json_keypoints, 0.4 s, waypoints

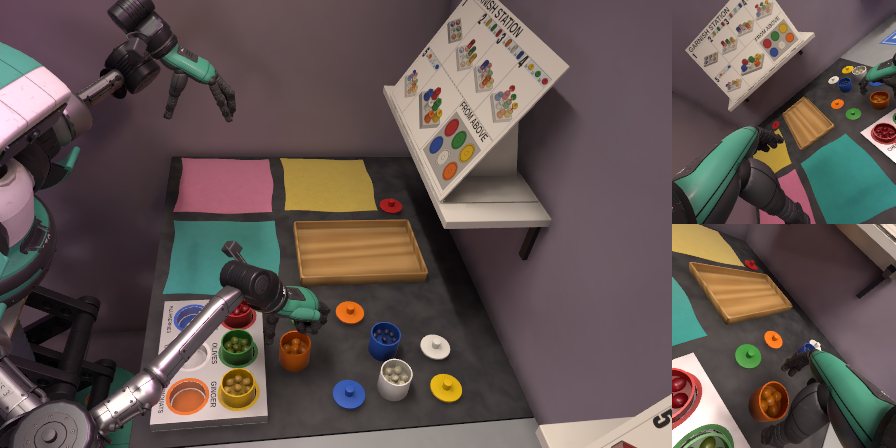R 598 -129 870, -1 0 -100, 91 41 -1, 83, tips 15 -2 124, 24 96 126, 7 96 126, -10 40 66, -21 39 59. L 417 202 1138, 0 1 -100, -100 -1 0, 96, tips 15 12 123, 21 -106 124, 4 -106 125, -13 -107 122, -28 -104 102. Base. Camera 522 -800 1694, 15 76 -64, 99 -12 10
{"right": {"points": [599.4, -128.9, 989.6, 551.5, -149.8, 869.9, 645.3, -107.5, 869.2], "thumb": [14.7, -2.3, 124.3], "index": [23.6, 95.7, 125.5], "middle": [6.6, 95.6, 125.6], "ring": [-9.8, 40.4, 66.0], "little": [-21.1, 39.0, 59.3]}, "left": {"points": [417.5, 201.3, 1258.0, 359.3, 201.4, 1138.0, 475.3, 202.5, 1137.9], "thumb": [15.1, 12.0, 123.1], "index": [21.1, -105.7, 124.2], "middle": [4.0, -106.2, 125.3], "ring": [-12.5, -106.9, 121.5], "little": [-28.1, -104.4, 102.2]}, "base": [0.0, 0.0, 0.000]}

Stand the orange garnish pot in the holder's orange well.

{"right": {"points": [603.7, -134.0, 984.2, 556.6, -154.8, 864.4, 649.8, -112.8, 864.1], "thumb": [14.8, -1.8, 124.3], "index": [23.5, 95.7, 125.5], "middle": [6.5, 95.8, 125.6], "ring": [-9.9, 40.6, 65.6], "little": [-20.8, 39.1, 59.3]}, "left": {"points": [416.7, 201.9, 1258.6, 358.5, 201.8, 1138.7, 474.5, 201.9, 1138.5]}}
